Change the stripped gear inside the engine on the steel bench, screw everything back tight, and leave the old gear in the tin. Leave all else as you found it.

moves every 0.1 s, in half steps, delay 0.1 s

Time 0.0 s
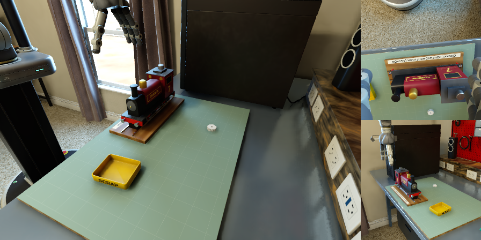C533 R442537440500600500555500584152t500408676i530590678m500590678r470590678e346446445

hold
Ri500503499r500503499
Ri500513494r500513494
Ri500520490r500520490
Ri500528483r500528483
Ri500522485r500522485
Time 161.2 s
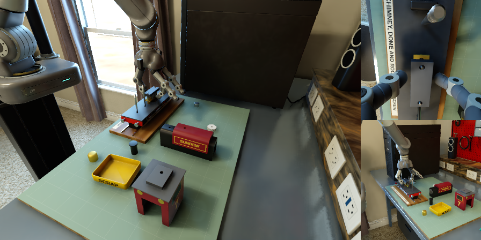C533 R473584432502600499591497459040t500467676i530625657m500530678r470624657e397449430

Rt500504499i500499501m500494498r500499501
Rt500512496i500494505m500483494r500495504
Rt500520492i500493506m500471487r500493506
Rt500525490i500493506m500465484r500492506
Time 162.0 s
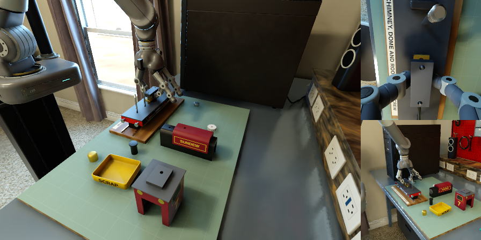C533 R473583432502600499591498459019t500477675i530613666m500520677r470612667e397449430

R500450500i500492505m500469486r500492505
R502432498500496500500t500520492i500493504m500470486r500492505
R518428488500478500500t500519492i500492504r500492505
R534440478500456500500m500471487r500492504
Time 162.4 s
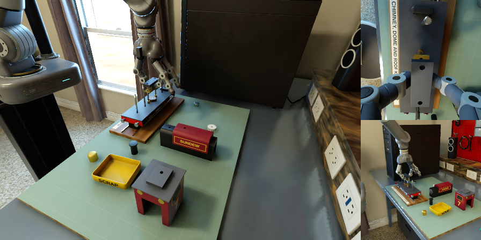C533 R474570431503600499594497466020t500477675i530603673m500520677r470601673e390446429

R552470467500436502500i500494503
R562494463500422502500t500519493i500495502
R564522463500418500500m500472488r500497501
R560546463500420498500t500518493i500497501
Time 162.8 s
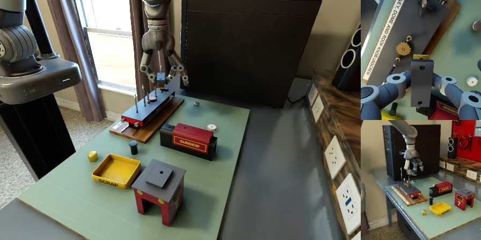C533 R485567424502600501599498514020t500477675i530596676m500520677r470596676e396448425

R560562463500422498500
R560568463500422500500
R558570465500424498500t500517493m500473488
R554572467500428498500
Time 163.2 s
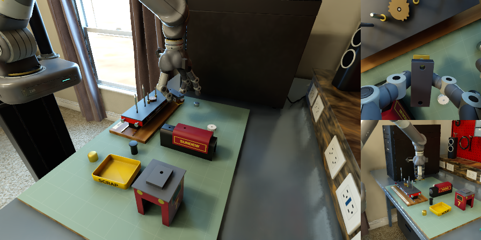C533 R500583415501600502569498573020t500477675i530595676m500520677r470594676e415462414

R544570472500442498500m500474489
R530570482500460498500
R516558492500478498500
R506538498
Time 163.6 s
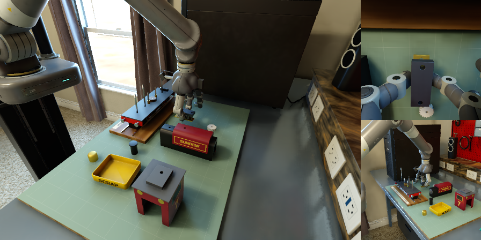C533 R507597411500600503542497591020t500477675i530595676m500520677r470594676e423472408

R500524500500498498500
R498520500
R498512500
hold
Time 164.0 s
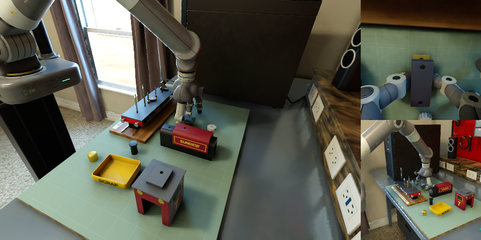C533 R507603410500600503540497591020t500477675i530595676m500520677r470594676e427476407

hold
R500502500t500511496m500481493
Rt500503499m500494498
Rt500499500m500501500
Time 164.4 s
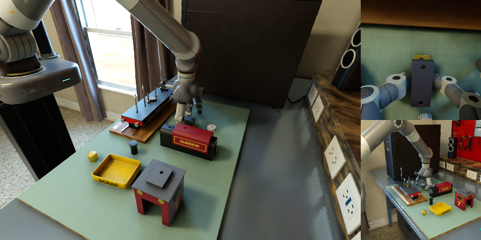C533 R507603410501600503540497591020t500477675i530595676m500521678r470594676e427476407

Rt500498500m500502500
Rt500496500m500503500
Rt500495500i500502499m500504499r500502499
Rt500487501i500515492m500510500r500515492
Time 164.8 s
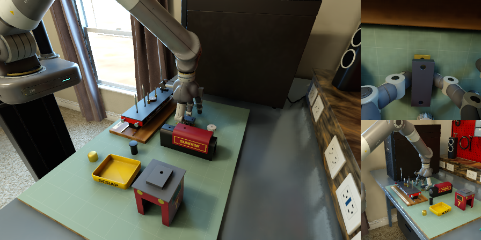C533 R507603411501600503540497591025t500476675i530595676m500524678r470594676e427476407

Rt500485501i500520489r500517491
Rt500485501i500520488m500506500r500517490
Rt500487501i500516489m500502500r500515489
R498498498i500511491r500513490
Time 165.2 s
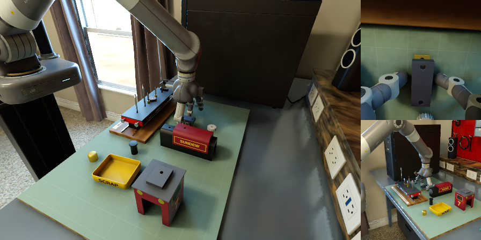C533 R507603411501600503540497591045t500465675i530615665m500533678r470612667e427476407

R498486498t500493501i500507494r500510492
R500468500t500499501
R500444502t500505500i500505496r500503498
R500432500t500507500
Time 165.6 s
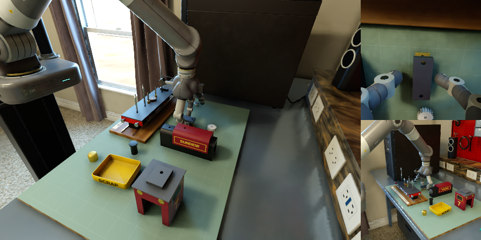C533 R507598410501600503540497591052t500458676i530621660m500533678r470623658e425474408

R500438498
R500454500i500501499
R500476502
hold
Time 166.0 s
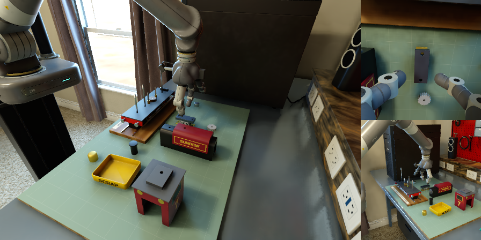C533 R507586410501600503540497591046t500464676i530625657m500533678r470625657e420468409

hold
hold
Rt500497501m500504501
R500500500t500482505m500519504
Rt500466505m500538504
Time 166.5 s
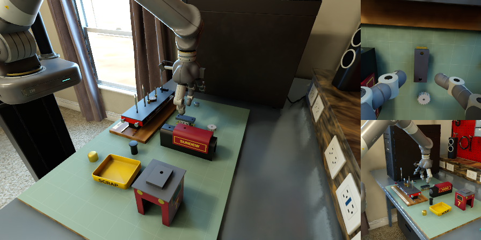C533 R507586410501600503540497591046t500464676i530625657m500533678r470625657e420469409

Rt500453501m500549500
Rt500460497m500536497
Rt500474495m500523495
Rt500485495
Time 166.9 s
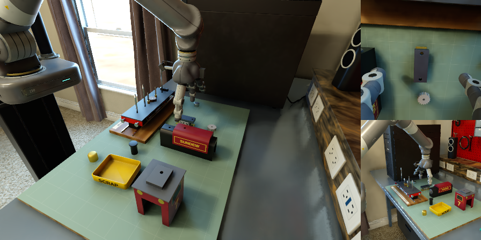C533 R507586410501600503540497591136t500422681i530625657m500581681r470625657e420469409

Rt500491496
Rt500496498m500500499
R500494500t500507499m500491500
R500488500t500511500m500488500
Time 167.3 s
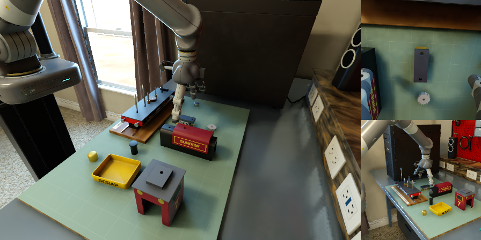C533 R507586410501600503540497591152t500408676i530625657m500590678r470625657e420469409

R500480500t500511500m500488500
R500474500t500509500m500489500
R494458504498494500500t500508500m500489500
R482438510498486500500t500507500m500489500
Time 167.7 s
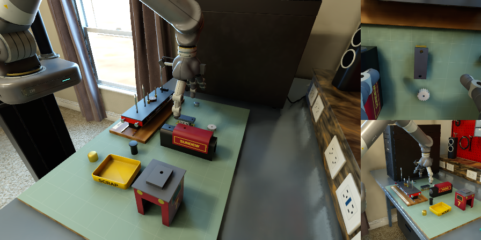C533 R507582410501600503540497591131t500421677i530625657m500575678r470625657e419467409

R468424518500472500500t500506499m500489500
R454422524500458500500t500506499m500489500
R442428533498448502500t500507499m500489500
R436434539498444502500t500508500m500488500
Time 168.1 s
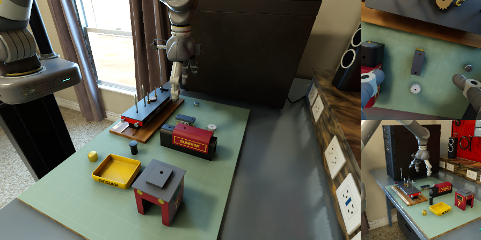C533 R499565415501600502515498599107t500429676i530625657m500560678r470625657e406456412

R432452541498440502500t500509500m500488500
R428474541498434502500t500510500m500488495
R428508541498434502500t500510500m500488489
R430542541500438502500t500510500m500487483
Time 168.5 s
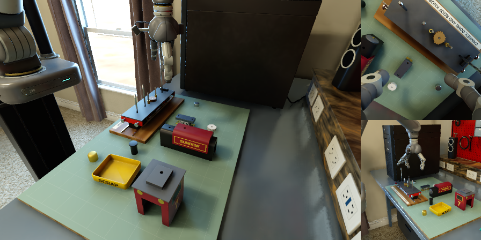C533 R486556423501600500473500596086t500437676i530625657m500547677r470625657e395449415

R442566535500448502500t500509500m500491487
R460574522500464500500t500509499m500497493
R478566514500480500500t500511492m500499498e516506502
R492546504t500512488
